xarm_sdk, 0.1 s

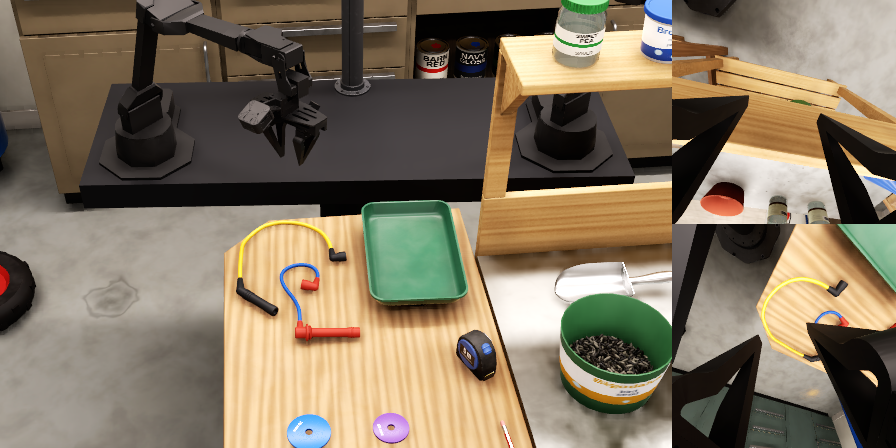R 368 -133 1042, 7 -3 -100, 63 77 3, 44. L 343 696 1018, 1 -2 -100, -3 100 -2, 66. Camera 1769 -62 2052, -77 1 -64, 2 100 -1
right.set_servo_cartesian([368.1, -133.4, 1042.2, 178.5, 4.1, 140.5])
right.set_gripper_position(567)
left.set_servo_cartesian([343.2, 695.8, 1018.0, -178.7, 0.7, -178.2])
left.set_gripper_position(850)

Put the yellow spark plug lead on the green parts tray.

right.set_servo_cartesian([410.8, -146.3, 1027.6, 177.0, 3.3, 123.1])
left.set_servo_cartesian([343.1, 695.9, 1018.0, -178.8, 0.6, -178.2])
